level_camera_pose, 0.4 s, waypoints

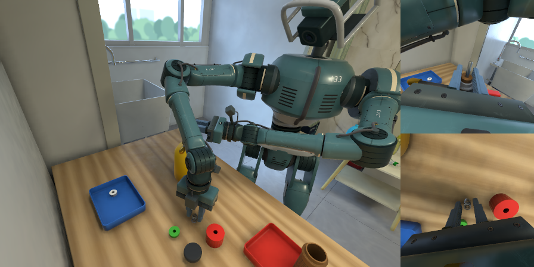R 21 504 378, -1 100 0, 90 0 -43, 27. L -14 300 587, -97 0 25, 25 0 97, 23. Base. Camera 534, 4 50 87, 100 -7 0
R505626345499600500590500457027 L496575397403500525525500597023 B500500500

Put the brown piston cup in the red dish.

R505620344499600500591500458027 L496575397403500525525500597018
